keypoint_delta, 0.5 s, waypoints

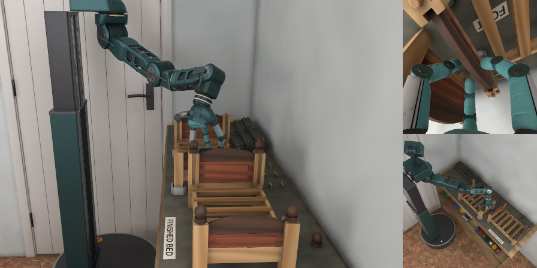R 34 418 1149, 23 97 1, 81 -20 55, 35, tips 0 -24 153, 25 14 152, -22 13 152. Base. Camera 580, 1 30 95, 100 -2 0

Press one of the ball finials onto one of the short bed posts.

R499492501506499500498501495t500500500i498499500m499500500 B500500500
